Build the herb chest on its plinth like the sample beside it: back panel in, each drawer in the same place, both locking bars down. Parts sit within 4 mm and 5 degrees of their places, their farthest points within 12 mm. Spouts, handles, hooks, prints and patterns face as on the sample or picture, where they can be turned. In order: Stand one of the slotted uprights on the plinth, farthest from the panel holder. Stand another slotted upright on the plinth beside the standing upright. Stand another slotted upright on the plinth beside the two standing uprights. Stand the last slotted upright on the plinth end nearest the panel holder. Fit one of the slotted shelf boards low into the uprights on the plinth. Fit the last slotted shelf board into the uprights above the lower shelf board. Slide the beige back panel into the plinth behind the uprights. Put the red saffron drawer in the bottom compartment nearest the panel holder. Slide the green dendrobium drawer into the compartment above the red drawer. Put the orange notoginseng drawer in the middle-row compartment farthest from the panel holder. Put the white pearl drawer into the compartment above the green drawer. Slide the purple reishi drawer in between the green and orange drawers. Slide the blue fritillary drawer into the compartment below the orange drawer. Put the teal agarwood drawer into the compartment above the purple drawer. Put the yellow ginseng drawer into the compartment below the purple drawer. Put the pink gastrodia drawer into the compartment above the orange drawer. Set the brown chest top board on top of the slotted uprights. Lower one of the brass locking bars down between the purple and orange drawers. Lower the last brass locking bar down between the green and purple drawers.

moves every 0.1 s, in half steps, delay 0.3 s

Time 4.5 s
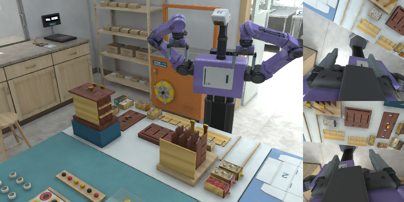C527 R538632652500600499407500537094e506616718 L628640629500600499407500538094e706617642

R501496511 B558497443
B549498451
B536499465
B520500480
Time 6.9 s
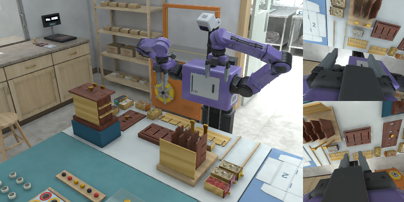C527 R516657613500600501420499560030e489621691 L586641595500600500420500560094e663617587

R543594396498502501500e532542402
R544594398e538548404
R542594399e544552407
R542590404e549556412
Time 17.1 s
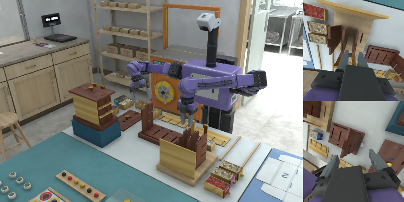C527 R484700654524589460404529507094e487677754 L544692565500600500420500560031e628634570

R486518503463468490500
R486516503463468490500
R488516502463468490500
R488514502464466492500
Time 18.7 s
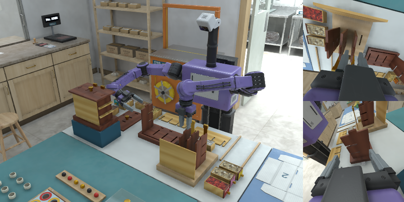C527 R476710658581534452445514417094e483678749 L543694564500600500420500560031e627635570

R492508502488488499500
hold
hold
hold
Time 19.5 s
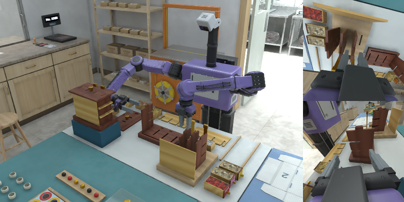C527 R473713659590525465464500407094e474663734 L543694564500600500420500560031e627635570

hold
L500514500
L500528500
L498548501
L498558501501502497500
L498554501
L500544500
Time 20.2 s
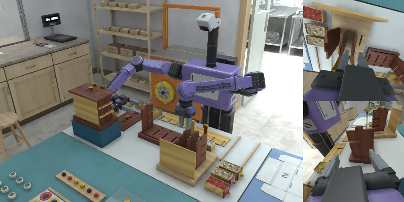C527 R473713659590525465464500407094e475663734 L543696564500600500420500560031e627635570

L500524500
hold
hold
L500500500501500502470
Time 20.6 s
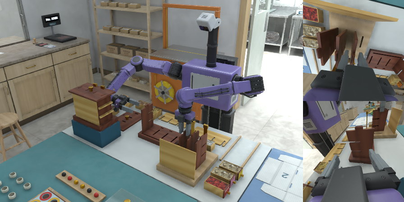C527 R473713659590525465464500407094e475663734 L542704564501600500421501561031e625639568

hold
hold
hold
R500500500 L500498500
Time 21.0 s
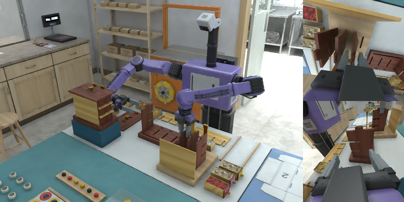C527 R473713659590525465464500407094e475663734 L542706564501600500421500561031e625640568

L500486500
L500470500
L500456500
L501454502
L501466502
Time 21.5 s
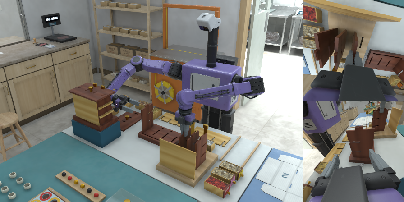C527 R473713659590525465464500407094e475663734 L542706564500600501421500561008e626640568

hold
L500494500
hold
hold
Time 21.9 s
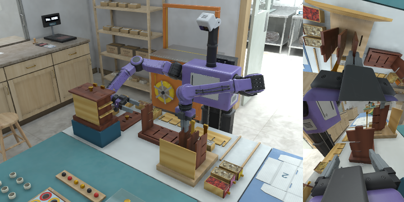C527 R473713659590525465464500407094e475663734 L542699565500600501421500561008e626637569

L492496515
L480494535
L462490565
L448490590
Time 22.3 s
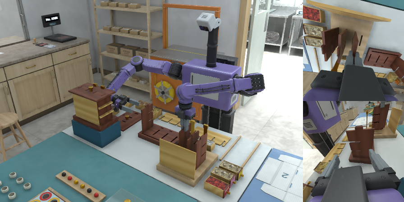C527 R473713659590525465464500407094e475663734 L542698564500600501421500561008e626636569

L439492608
L437496616
L436498619500500500500
L436500619
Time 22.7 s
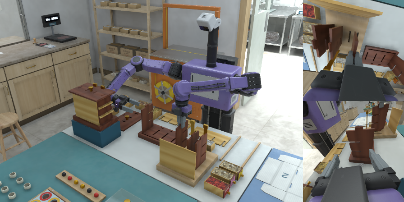C527 R473713659590525465464500407094e475663734 L537697573500600500421500561008e621635571

L437500621
L438502620
L437504618
L435504617
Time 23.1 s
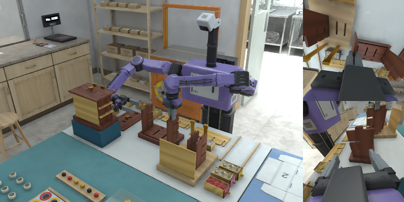C527 R473713659590525465464500407094e475663734 L526696593501600500421501561008e608634577

L433508614
L435510608
L445510589
L458508567
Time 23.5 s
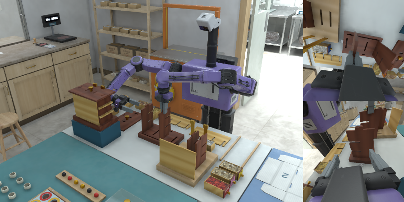C527 R473713659590525465464500407094e475663734 L516697613501600500421501561008e595635587

L475504538
hold
hold
hold
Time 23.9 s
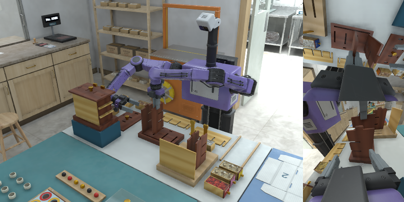C527 R473713659590525465464500407094e475663734 L506699629501600500421501561008e584638599

hold
hold
hold
L500508500
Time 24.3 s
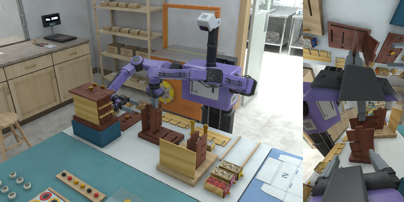C527 R473713659590525465464500407094e475663734 L504699631500600500421500561008e582639600

L500518500502500499500
L500528500
L500530500
L500532500
L502534499
L501540502
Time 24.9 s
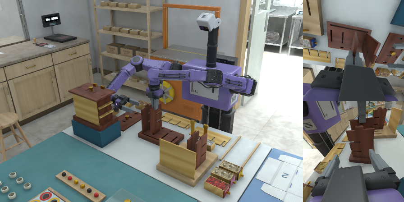C527 R473713659590525465464500407094e475663734 L504702631501600501421500561008e582640600

L500542500
L500536500
L500524500
L499518498
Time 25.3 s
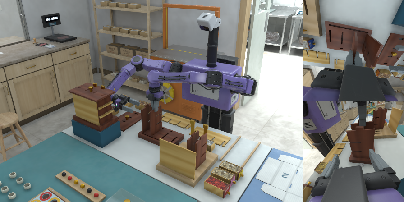C527 R473713660590525465464499407094e475663734 L504705631500600501421499561008e581642599

L499512498
L499504498
L499498498
hold
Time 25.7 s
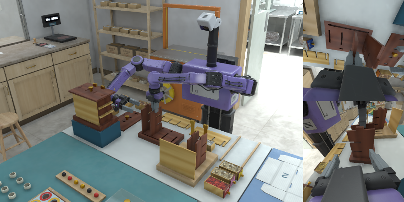C527 R473713660590525465464499407094e475663734 L504706631500600501421499561008e581643599

hold
hold
L501498497500500500522
hold
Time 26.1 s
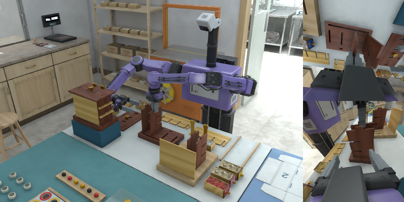C527 R473713659590525465464500407094e475663734 L504706631501600501421500561008e581643599

hold
hold
L501490502
L501472502
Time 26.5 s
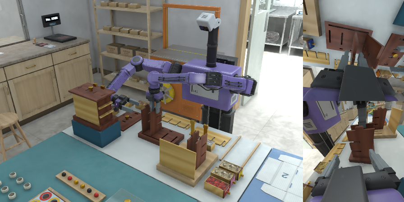C527 R473713659590525465464500407094e475663734 L504706631501600501421500561030e581643599

L503446496
L509426486
L524428463
L545452431
L564478401
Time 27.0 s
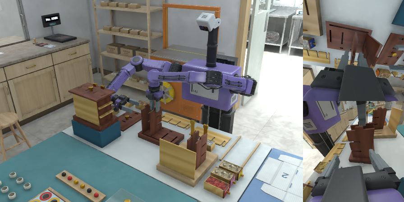C527 R473713659590525465464500407094e475663734 L504702631501600501421500561030e582641600

L574496387
L576502382
L577504383
L577504383e589490440
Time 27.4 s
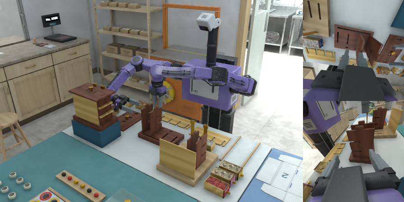C527 R473713660590525465464500407094e475663734 L510693622500600501421500561030e589635593

L577504383
L576506382
L576506382
L576508382
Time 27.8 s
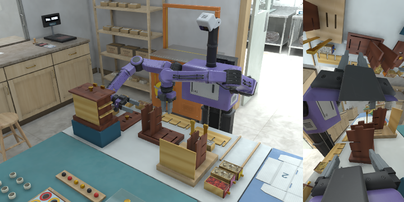C527 R473713659590525465464500407094e475663734 L523693602500600501421500561030e604634580

L574506383497500499500
L575504384
L574500387
L568498401
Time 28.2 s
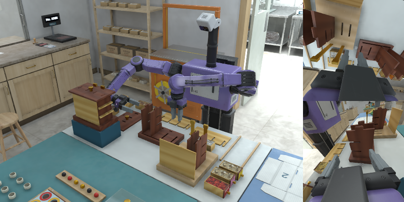C527 R473713659590525465464500407094e475663734 L535694583500600501421499561030e619634573

L556496421
L538496447500498500500
L519496472
hold
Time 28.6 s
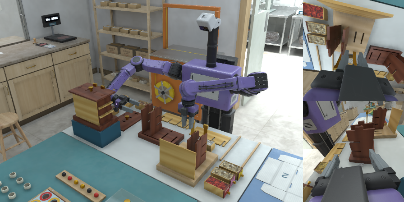C527 R473713659590525465464500407094e475663734 L548694564500600500421500561030e631635569

hold
hold
hold
hold
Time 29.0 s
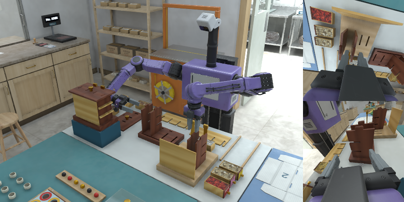C527 R473713659590525465464500407094e475663734 L552694557500600501420500560030e636636568

hold
L498512501
L498528501
L499548503498502501500
L499558503
L499554503
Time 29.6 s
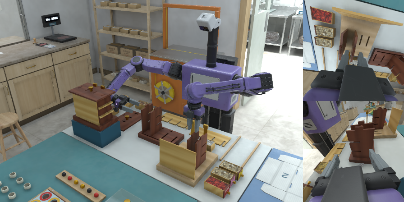C527 R473713659590525465464500407094e475663734 L552694557500600500420500560030e635636568

L498544501
hold
L500512500
hold
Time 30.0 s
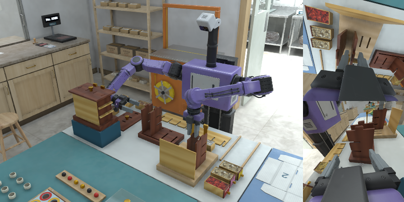C527 R473713659590525465464500407094e475663734 L552703557500600500421500561030e635639567

L501500502499500498470
hold
hold
L500500500
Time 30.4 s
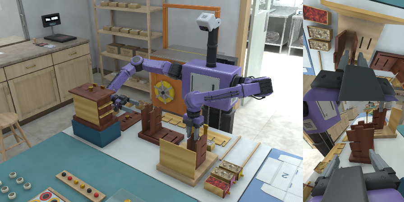C527 R473713659590525465464500407094e475663734 L552706557500600500421500561030e635640566

hold
hold
L502498499
L502484499
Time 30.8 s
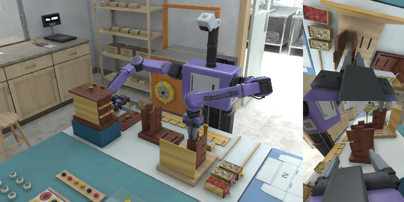C527 R473713659590525465464500407094e475663734 L552706557501600499421501561008e634640566

L500470500
L500456500
L500454500
L500464500
hold
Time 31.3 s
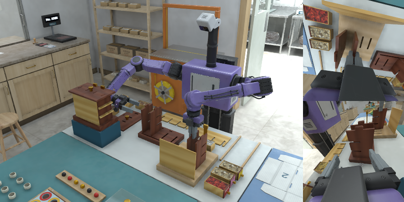C527 R473713659590525465464500407094e475664734 L552704557501600499421501561008e635639567

hold
hold
L489498513
L475494529
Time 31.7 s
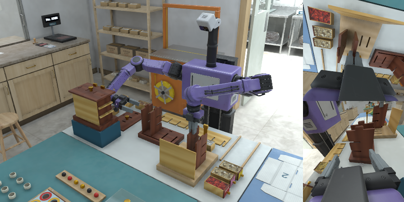C527 R473713659590525465464500407094e475663734 L552698557501600499421501561008e635637568

L453490554
L438490575
L430492595
L430494604501500502500
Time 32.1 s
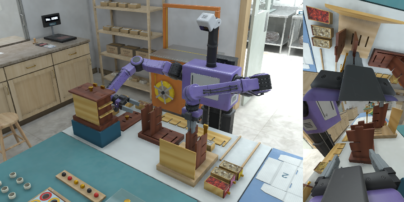C527 R473713659590525465464500407094e475663734 L550697560501600499421501561008e633636568

L436496612
L442496614
L446500618
L446502618
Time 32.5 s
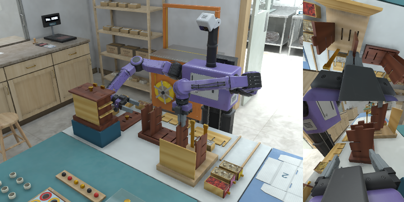C527 R473713659590525465464500407094e475663734 L538696575501600499421501561008e623635571

L448506617
L448508617
L452510615
L454510612
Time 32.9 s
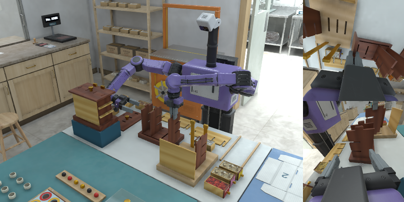C527 R473713659590525465464500407094e475663734 L529696595500600499421501561008e612634576

L465510593
L475508569
L489506540
L496502518
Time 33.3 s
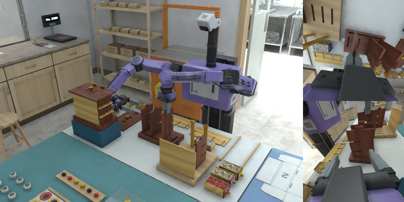C527 R473713659590525465464500407094e475663734 L520698614500600499421501561008e600635583

hold
hold
hold
hold
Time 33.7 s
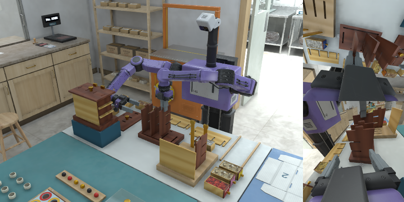C527 R473713659590525465464500407094e475663734 L518699621500600499421500561008e594635587

hold
L500508500
L500518500500502500500
L498528501
L500530500
L500532500
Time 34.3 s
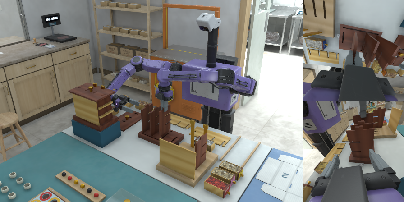C527 R473713659590525465464500407094e475663734 L518700621500600500421500561008e594636587

L502534499
L499540498
L499542498
L499534498
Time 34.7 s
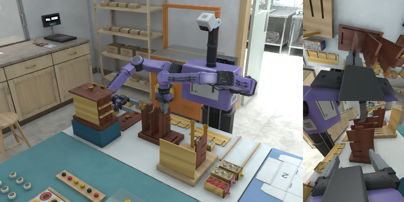C527 R473713659590525465464500407094e475663734 L518704621500600500421500562008e594638587

hold
L501518497
L499512498
L499504498
